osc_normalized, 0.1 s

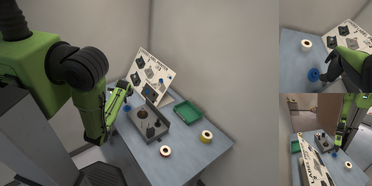R 456 -115 104, 0 0 -100, 99 12 0, 28, tips 15 17 125, 15 77 126, 6 44 74, -10 40 66. Base. Camera -237 -423 859, 70 22 -68, 31 -95 1

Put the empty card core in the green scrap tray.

[-0.042, -0.092, 0.070, -0.001, 0.003, -0.084, 0.41, 0.000, 0.000, 0.000, 0.000, 0.000, 0.000, 0.000, 0.000, 0.000, 0.000, 0.000, 0.000, 0.000, 0.000, 0.000]
